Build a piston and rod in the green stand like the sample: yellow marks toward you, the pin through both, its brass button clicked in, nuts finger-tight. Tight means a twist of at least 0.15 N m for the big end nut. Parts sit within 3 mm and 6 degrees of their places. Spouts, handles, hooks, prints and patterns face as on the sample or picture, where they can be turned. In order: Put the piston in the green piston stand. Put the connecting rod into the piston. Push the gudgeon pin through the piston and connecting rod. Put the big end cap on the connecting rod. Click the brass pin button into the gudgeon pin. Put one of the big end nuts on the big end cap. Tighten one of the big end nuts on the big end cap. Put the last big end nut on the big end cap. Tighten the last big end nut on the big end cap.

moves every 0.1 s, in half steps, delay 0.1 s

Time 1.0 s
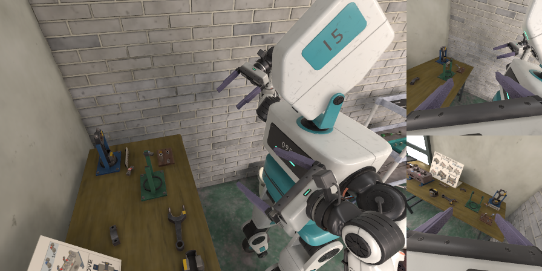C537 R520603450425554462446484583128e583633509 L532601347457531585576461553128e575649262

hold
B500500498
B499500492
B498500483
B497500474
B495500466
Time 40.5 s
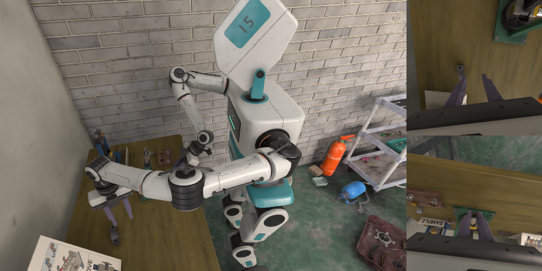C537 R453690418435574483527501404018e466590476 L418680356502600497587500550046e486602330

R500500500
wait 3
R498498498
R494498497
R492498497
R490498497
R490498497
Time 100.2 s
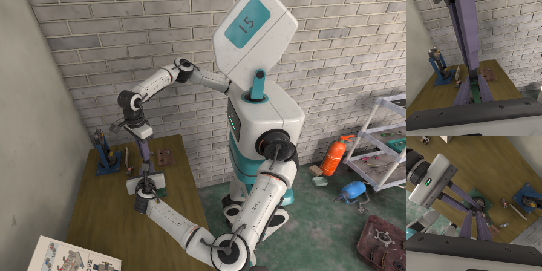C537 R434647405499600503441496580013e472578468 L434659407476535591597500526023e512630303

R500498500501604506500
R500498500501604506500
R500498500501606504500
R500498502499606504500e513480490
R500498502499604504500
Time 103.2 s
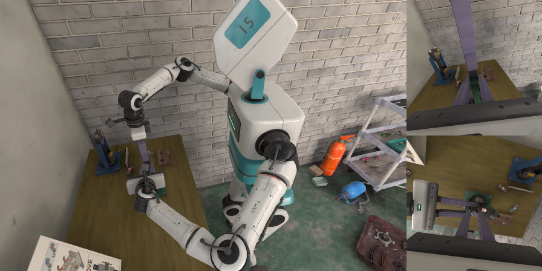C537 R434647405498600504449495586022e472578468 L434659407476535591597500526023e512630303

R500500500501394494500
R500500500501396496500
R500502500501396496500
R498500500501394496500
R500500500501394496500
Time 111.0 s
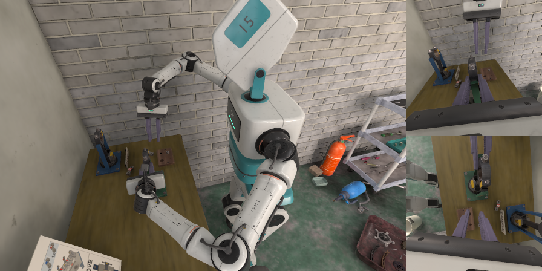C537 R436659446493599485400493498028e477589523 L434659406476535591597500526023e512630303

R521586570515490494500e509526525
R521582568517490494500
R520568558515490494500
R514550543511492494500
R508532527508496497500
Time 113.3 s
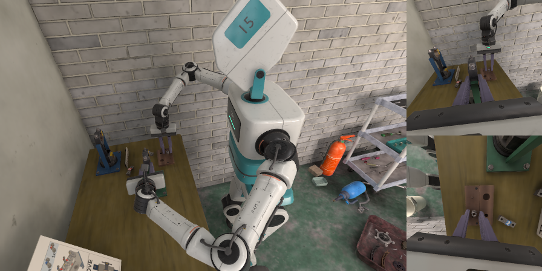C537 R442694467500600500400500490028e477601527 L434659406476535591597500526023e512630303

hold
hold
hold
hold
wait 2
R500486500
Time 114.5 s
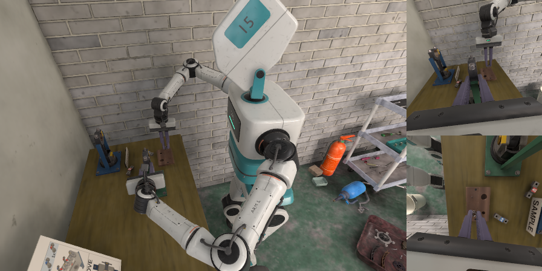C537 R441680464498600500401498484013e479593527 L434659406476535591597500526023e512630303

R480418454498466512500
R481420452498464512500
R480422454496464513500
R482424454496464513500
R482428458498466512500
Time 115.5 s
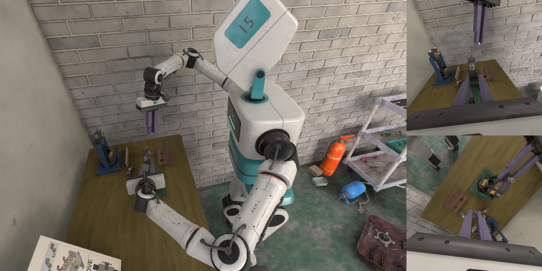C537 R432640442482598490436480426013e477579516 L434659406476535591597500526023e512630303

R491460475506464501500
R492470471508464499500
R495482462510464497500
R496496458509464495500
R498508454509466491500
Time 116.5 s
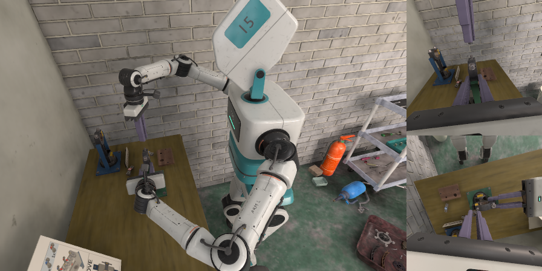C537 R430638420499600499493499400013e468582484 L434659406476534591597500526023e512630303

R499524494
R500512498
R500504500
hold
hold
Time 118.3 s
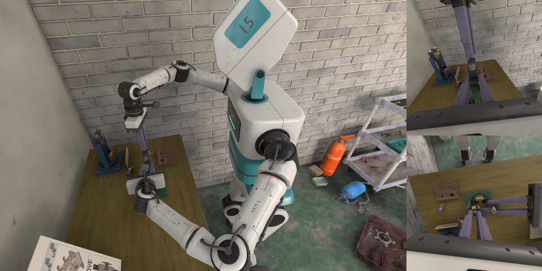C537 R430646419501600499497499400013e467586484 L434659406476535591597500526023e512630303

R500500500500544500500e504486497
R500500500502588500500
R500500500502602500500
R500502500500602500500
R500502502500602500500
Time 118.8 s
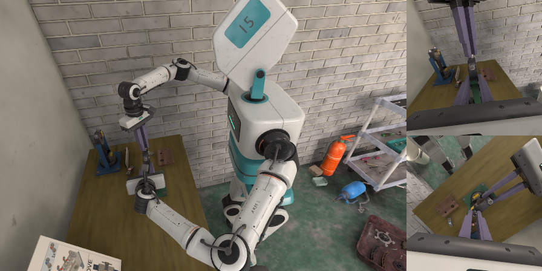C537 R430646419501600499432500427013e468582484 L434659406476535591597500526023e512630303

R500502502502604500500
R500502500502604500500e507482495
R500502500502604500500
R500502500502602500500
R500502500500602500500
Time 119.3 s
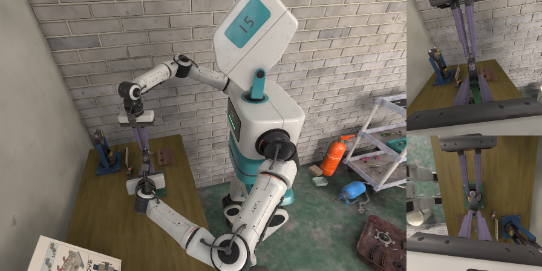C537 R430646419501600499401501516013e470578483 L434659406476535591597500526023e512630303

R500502500500604500500
R500502502502604500500e509482495
R500502500502602500500
R500502500502602500500
R500502500502604500500
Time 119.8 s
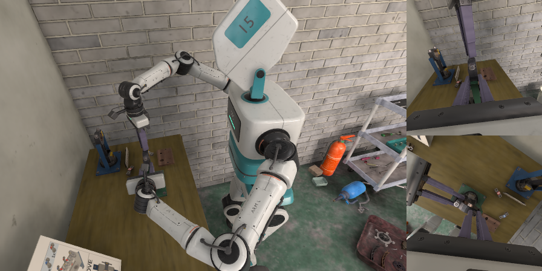C537 R430646419500600499458501591013e472574482 L434659406476535591597500526023e512630303

R500502502502604500500e513478490
R500502500502604500500
R500502500502604500500
R500502500502602500500
R500502500502602500500
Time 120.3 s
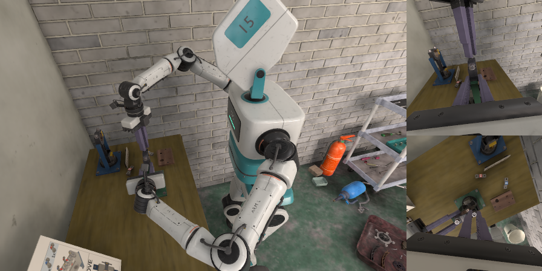C537 R430646419500600499552501585013e475569479 L434659406476535591597500526023e512630303

R500502500502604500500
R500502500502604500500e507492491
R500502500502602500500
R500502500502596500510
R500502500502566500509
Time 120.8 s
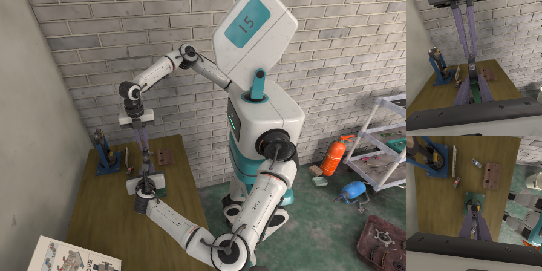C537 R430646419500600499600500506013e478566476 L434659406476535591597500526023e512630303

R502502500500532500500
L500500500
R500500500500502500500
hold
hold
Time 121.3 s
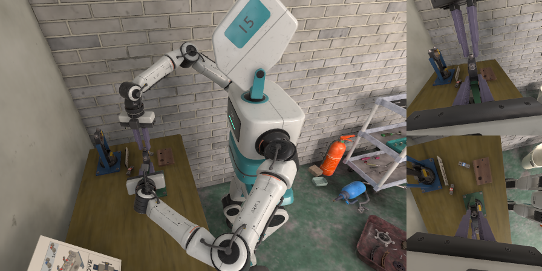C537 R430646419500600500600500491022e478565476 L434659406476535591597500526023e512630303

hold
hold
R500500500500456500500
R500500500500410500500
R498500502500396500500
R500500500500396500500
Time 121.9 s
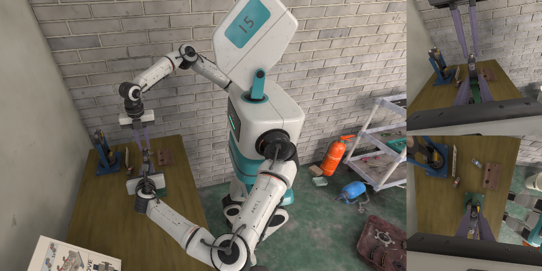C537 R430646419500600500590500543022e476568478 L434659406476535591597500526023e512630303

R500498500500396500500
R500500500498394500500
R500500502498394500500
R500500502500396500500e493514507
R500500500500396500500
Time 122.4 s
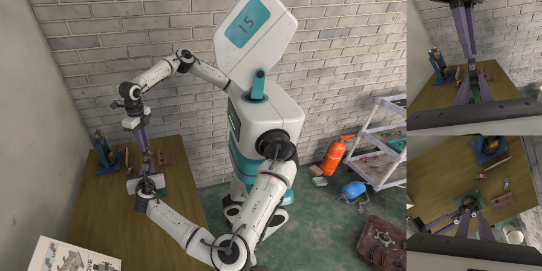C537 R430646420500600500513500599022e473573481 L434659406476535591597500526023e512630303

R500500498500394500500
R498500500500396500500
R498500500498396500500
R500500500498394500500
R500502500500394500500e495512505
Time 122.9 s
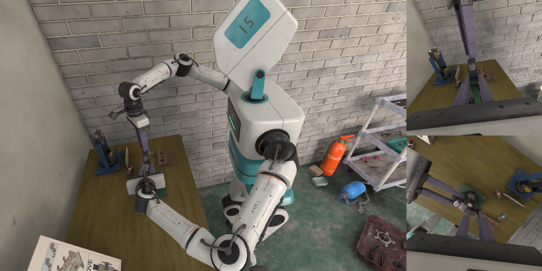C537 R430646419500600499424501565022e470578483 L434659406476535591597500526023e512630303

R500500500500396500500
R500500498500396500500
R500500500498396500500
R500500500498396500500
R500500500500394500500
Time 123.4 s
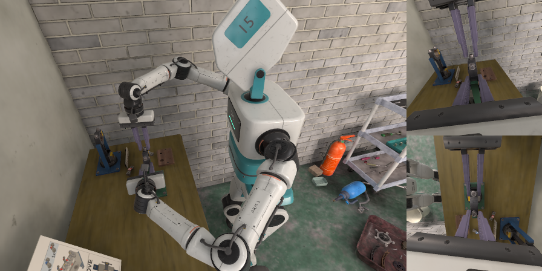C537 R430646419500600499404500472022e468582484 L434659406476535591597500526023e512630303

R500500498500394500500e498508498
R500500498500396500500
R500500500500396500500
R500502500500394500500
R500500500500394500500
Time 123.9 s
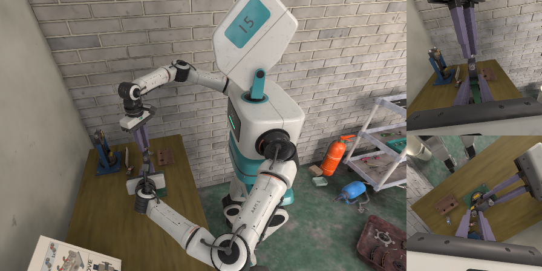C537 R430646419501600500472500404022e467586484 L434659406476535591597500526023e512630303

R500500500498396500500
R502500500498402500478
R500500500494434501500
R500500500490468499500
hold
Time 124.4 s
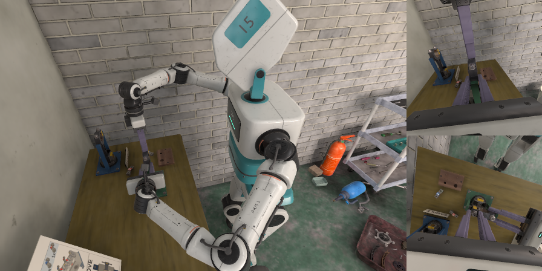C537 R430646419501600495542495409013e466589487 L434659406476535591597500526023e512630303

R502500500498498498500
hold
hold
R500500500
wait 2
R500500500500544498500e504486503
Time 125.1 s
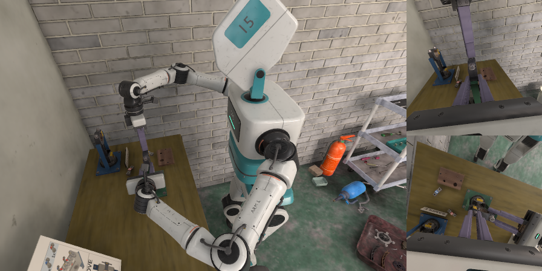C537 R430646419502600495543495410013e466589487 L434659406476535591597500526023e512630303

R500500500501588496500
R500500500501604494500
R500500500501604494500
R500500500501604494500
R500500500501604494500
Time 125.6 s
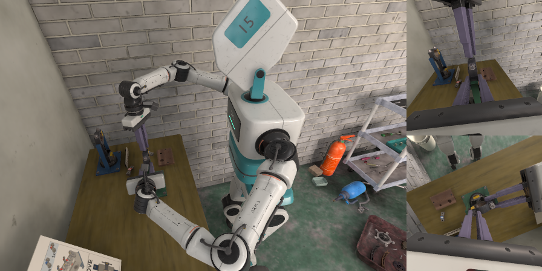C537 R430646419502600495454496411013e467586487 L434659406476535591597500526023e512630303

R500500500501604494500
R500500500501604494500e506482499
R500500500501606494500
R500500500503606494500
R500500500503604494500
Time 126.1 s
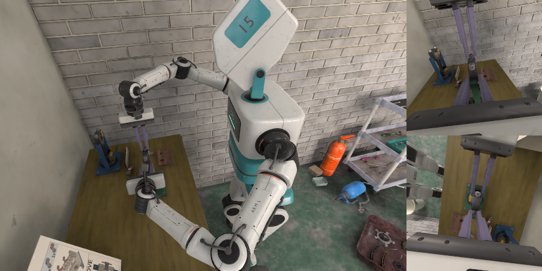C537 R430646419502600494400501491013e468582487 L434659406476535591597500526023e512630303

R500500502503604494500
R500500502501604496500
R502500502501604496500e508480497
R500500500501606494500
R500500500503606492500
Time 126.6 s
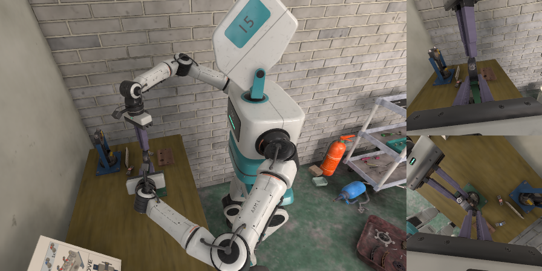C537 R430646419501600494438505578013e470577486 L434659407476535590597500526023e512630303

R500500500503604494500
R500500500501604496500e511478492
R500500500501604496500
R500500500501604494500
R500500500503604494500
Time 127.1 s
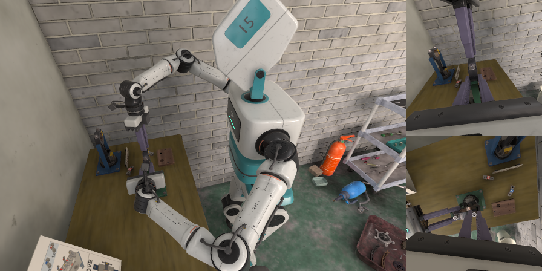C537 R430646419501600494532505595013e473573484 L434659407476535590597500526023e512630303

R500500500503604494500
R500500500503606494500e512480486
R500502502501606494500
R500502502503604494500
R500502500503598494510
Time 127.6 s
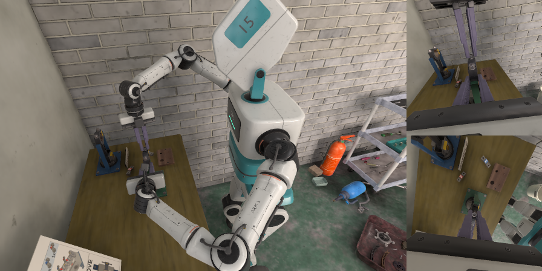C537 R430646419502600494597500525013e476568481 L434659407476535590597500526023e512630303

R500500500503566496509
R502500500502530498500
R500500502502510500500
R500500500
hold
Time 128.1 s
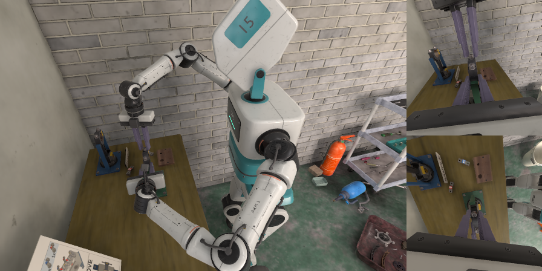C537 R430647419501600495600498493022e477566479 L434659406476535591597500526023e512630303

hold
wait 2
R500500500498456502500
R500500500499412504500e491512511
R500500502499396504500
R500500500497396504500
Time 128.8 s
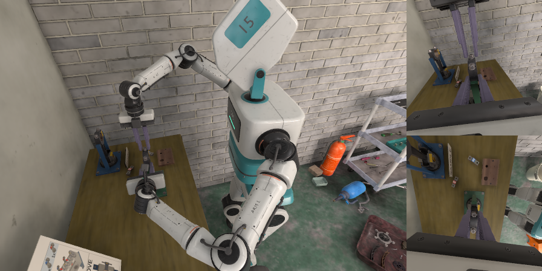C537 R430647419502600495594500535022e475568481 L434659406476535591597500526023e512630303

R500500500497396506500
R500500502499394506500
R500500502499394506500
R498502500497396504500
R500502500499396504500e493516507
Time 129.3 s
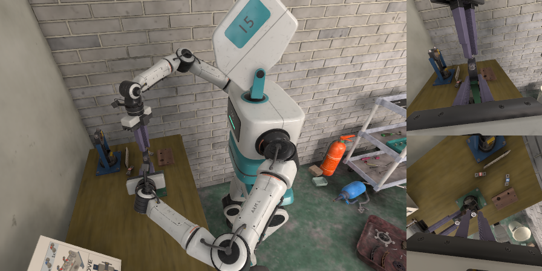C537 R430646419502600495521505598022e472574485 L434659406476535591597500526023e512630303

R500500500499396506500
R500500500497396506500
R498500500497396504500
R500500500499394504500
R500500498499394506500e494514503
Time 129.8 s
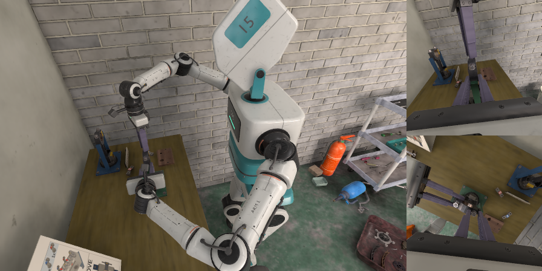C537 R430647420502600494430505571022e470579486 L434659406476535591597500526023e512630303

R500500498497396506500
R500500500497396504500
R500500500499396504500
R500500500499396506500e498506500
R500500498499394506500
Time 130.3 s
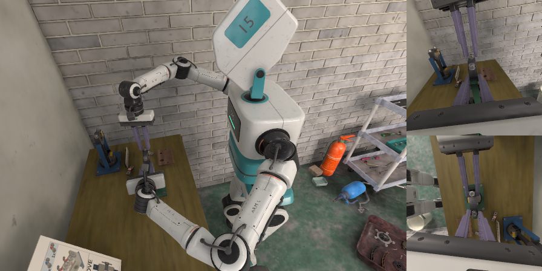C537 R430647419502600494402501480022e468583487 L434659406476535591597500526023e512630303

R500500500499394506500
R500500500499396504500
R500500500497396504500
R500500498497396504500
R500500500499396506500
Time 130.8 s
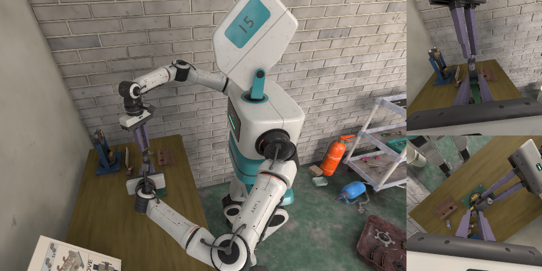C537 R430647419502600494464495407022e467587487 L434659406476535591597500526023e512630303

R500500500499394506500
R500500500499400506478e498506498
R500500500499434504500
R500500500500470502500
R500500500500490500500
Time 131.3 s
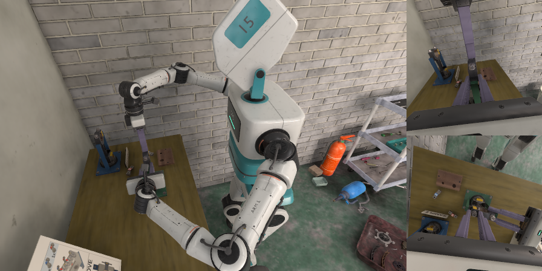C537 R430646419502600494542494409013e466589487 L434659406476535591597500526023e512630303

hold
hold
hold
hold
R500502500500544498500
R500502500501588496500
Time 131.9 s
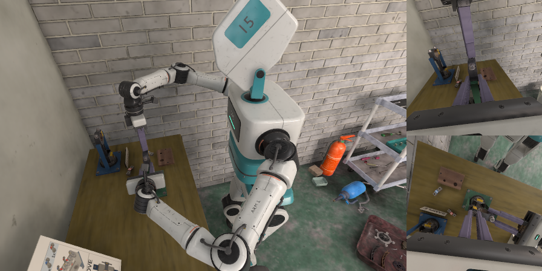C537 R430646419501600495532494405013e466589487 L434659406476535591597500526023e512630303

R500502500501604494500
R500502500501604494500e504486499
R500502500501604494500
R500502500501606494500
R500502500501606494500
